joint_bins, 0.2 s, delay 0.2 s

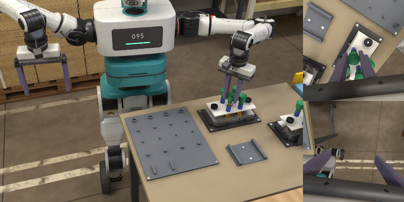R joints -12 126 31 106 -52 94 -149, 370 -348 256, 0 0 -100, 0 -100 0, 128. L joints 91 76 -74 120 -81 105 2, 363 344 126, 0 0 -100, -70 -72 0, 32. Torso joints 342. Base. Camera 1365 -159 991, -76 14 -64, 17 99 1

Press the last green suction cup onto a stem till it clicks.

128 128 128 128 128 128 128 255 126 128 127 129 126 126 128 44 128 128 128 128
